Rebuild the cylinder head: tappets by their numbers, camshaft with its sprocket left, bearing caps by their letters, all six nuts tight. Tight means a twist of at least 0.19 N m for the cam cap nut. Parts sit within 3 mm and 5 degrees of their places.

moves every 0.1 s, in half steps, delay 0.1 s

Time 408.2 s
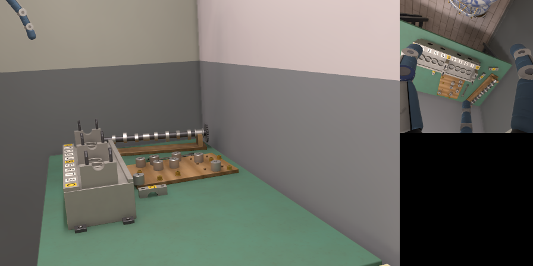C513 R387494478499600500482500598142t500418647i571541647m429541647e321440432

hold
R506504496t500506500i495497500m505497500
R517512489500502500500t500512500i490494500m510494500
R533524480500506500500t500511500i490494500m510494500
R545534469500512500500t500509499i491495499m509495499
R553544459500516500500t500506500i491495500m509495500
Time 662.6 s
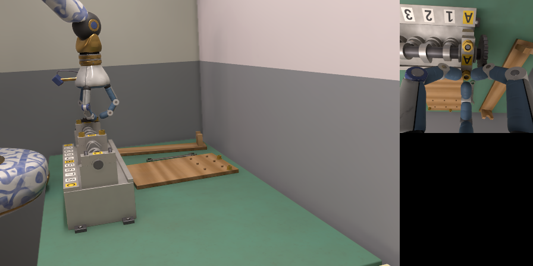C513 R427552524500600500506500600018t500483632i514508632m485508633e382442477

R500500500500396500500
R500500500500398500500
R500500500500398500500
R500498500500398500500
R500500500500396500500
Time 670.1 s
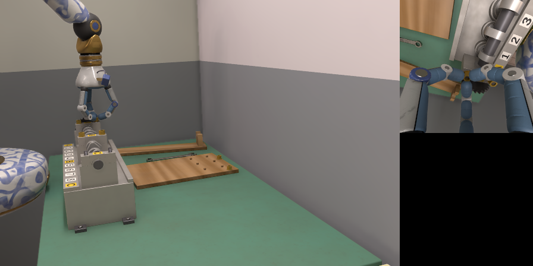C513 R427553524499600499401499487010t500488633i511507632m489507633e384442476

R500500500t500500499i499499499m501499499
Rt500501498i496497497m503498497
R500500500500504500500t500502497i494496496m504498496
R500500500500516500500t500503498i495497497
R500500500500532500500
R500500500500562500500
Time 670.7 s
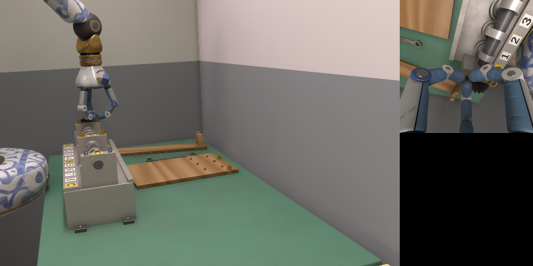C513 R427553524499600499400499491007t500489632i511506632m490506632e384442476

R500500500500592500500m503498498
R500500500500602500500
R500500500498604499500
R500500500498604499500
R502500501500604500500
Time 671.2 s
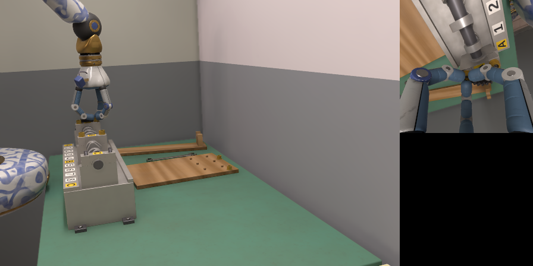C513 R427553524499600499425500566007t500489632i511506632m490506632e383442477

R502500501500604500500
R500500500500606500500
R499500502500606500500
R501500503500604500500
R502500501500604500500
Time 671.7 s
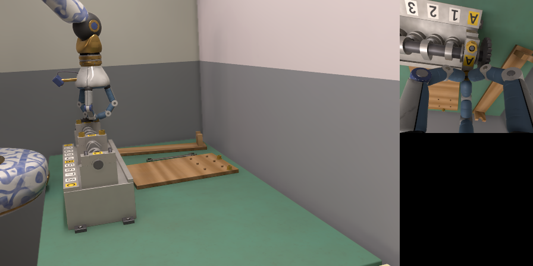C513 R427553524499600499515501599007t500489632i511506632m490505632e382442478

R502500501500604500500
R502500501500606500500
R502500501500604500500
R501500503500604500500
R502500501500606500500
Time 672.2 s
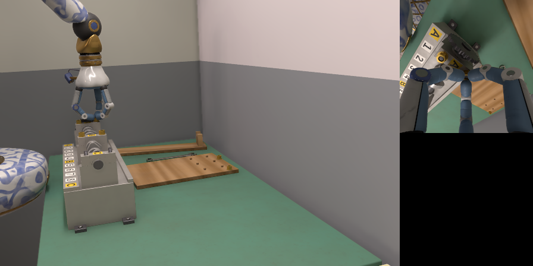C513 R427553524499600500591501541007t500488632i510505632m490505632e381442479

R502500501500604500500
R502500501500604500500
R502500501500604500500t500505497i495498497m505499498
R502502501498604499500
R502502501498606499500
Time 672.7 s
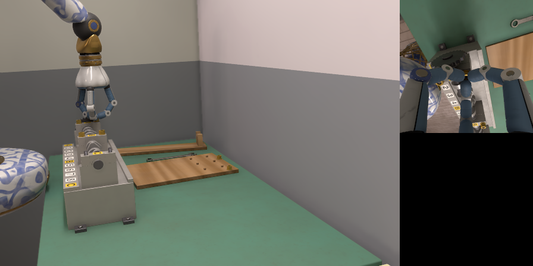C513 R427553524499600500584501446007t500488632i510506632m490505632e380441479

R502502501500606500500
R502502501500606500500i495496496
R502502501500604500500m506498496
R502502501500604500500
R502500501500598500500t500503498i496497497m505498497
